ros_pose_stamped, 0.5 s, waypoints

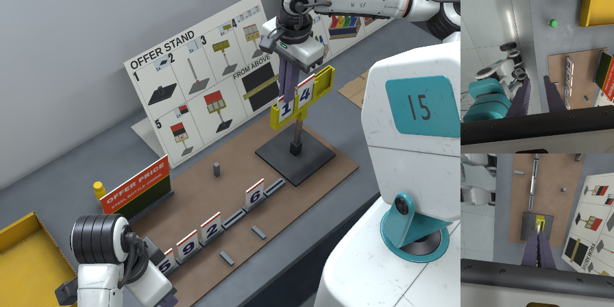R 475 -206 276, 0 1 -100, 100 -9 0, 3. L 330 295 287, -2 -24 -97, 100 -8 0, 30. Base. Camera -25 497 1146, 43 -45 -78, -73 -68 -1
right_pose: {position: {x: 0.4749, y: -0.2063, z: 0.2759}, orientation: {x: -0.738, y: -0.674, z: -0.002, w: 0.002}}
right_gripper: {position: 0.0030}
left_pose: {position: {x: 0.3304, y: 0.2951, z: 0.2869}, orientation: {x: 0.729, y: 0.675, z: -0.087, w: 0.081}}
left_gripper: {position: 0.0301}
base: {forward: 0.0000, left: 0.0000, turn_left: 0.000}

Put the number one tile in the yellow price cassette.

right_pose: {position: {x: 0.4750, y: -0.2063, z: 0.2746}, orientation: {x: -0.738, y: -0.675, z: -0.002, w: 0.004}}
right_gripper: {position: 0.0180}
